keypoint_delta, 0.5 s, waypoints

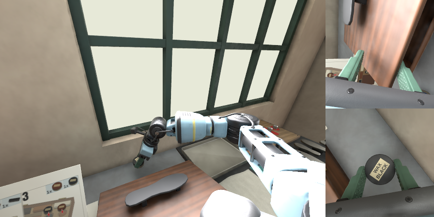R -114 459 428, -46 89 1, 2 0 100, 52. L -106 391 108, -21 81 54, 32 58 -75, 58. Base. Head -44 24. Camera 543, 0 41 91, 100 0 0

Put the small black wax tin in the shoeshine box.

R605450525521499479487500455 L501498503498498504501503497 B500500500 E501500
